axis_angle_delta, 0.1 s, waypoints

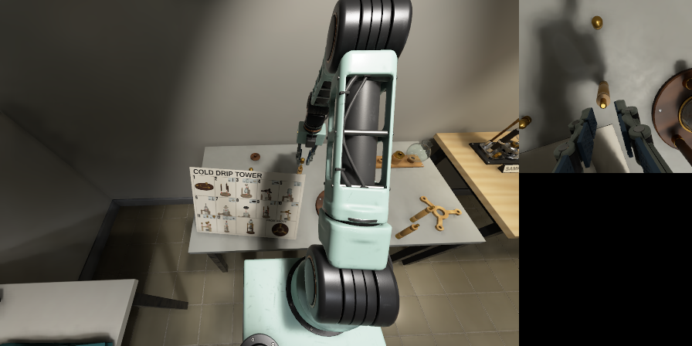R 531 -76 900, -1 -1 -100, -18 -98 1, 28. Base. Camera -7 133 1575, 58 -2 -82, -4 -100 0

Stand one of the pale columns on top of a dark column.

position: 0.2 0.2 -0.1; rotation: 0.85 -0.53 0.06 0.8
base: 0.0 0.0 0.0
